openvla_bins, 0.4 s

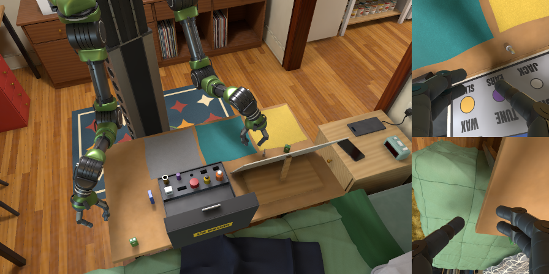R -420 322 1195, 21 80 57, 83 -45 33, 41, tips 0 -30 146, 12 29 147, -12 29 147. L 207 23 1355, 1 73 69, 98 14 -16, 37, tips 0 28 146, 12 -26 147, -12 -27 147. Base. Camera 1198, -4 -63 -77

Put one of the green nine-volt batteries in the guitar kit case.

128 128 128 128 128 128 84 128 128 128 128 128 128 128 128 128 189 115 140 134 140 142 76 128 128 128 128 128 128 128 128 128 128 128 128
